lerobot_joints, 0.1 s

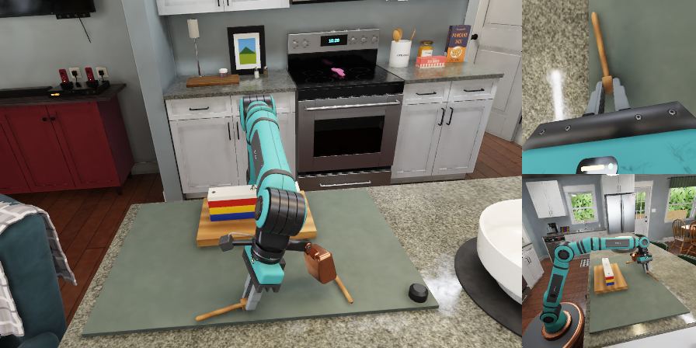R joints -20 22 74 -20 80 -100, 872 211 28, 19 -29 -94, -84 -54 0, 16. Base. Camera 1345 391 610, -84 -25 -48, -25 97 -5
{"j1.pos": -19.6, "j2.pos": 21.9, "j3.pos": 74.1, "j4.pos": -19.8, "j5.pos": 79.7, "j6.pos": -100.0, "grip.pos": 14, "forward.pos": 0.0, "left.pos": 0.0, "turn_left.pos": 0.0}

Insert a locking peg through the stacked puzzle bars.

{"j1.pos": -19.5, "j2.pos": 21.9, "j3.pos": 73.4, "j4.pos": -19.3, "j5.pos": 80.0, "j6.pos": -100.0, "grip.pos": 10, "forward.pos": -0.1, "left.pos": -0.1, "turn_left.pos": 0.0}
